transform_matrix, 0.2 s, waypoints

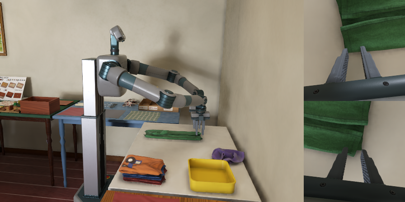R 702 -74 836, 3 15 -99, 99 9 5, 32. L 689 65 836, 0 -13 -99, -100 -6 1, 30. Base. Camera 539 -1867 1472, -10 97 -22, 99 11 2
right matrix: -0.097 0.995 0.035 0.702 0.984 0.091 0.151 -0.074 0.147 0.049 -0.988 0.836; gripper: 0.032
left matrix: 0.062 -0.998 0.003 0.689 -0.990 -0.061 -0.129 0.065 0.128 0.005 -0.992 0.836; gripper: 0.030
base: 0.000 0.000 0.000

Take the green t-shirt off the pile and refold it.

right matrix: -0.005 1.000 0.005 0.702 0.990 0.004 0.138 -0.069 0.138 0.005 -0.990 0.832
left matrix: 0.006 -1.000 0.003 0.700 -0.991 -0.006 -0.137 0.054 0.137 -0.002 -0.991 0.831; gripper: 0.033
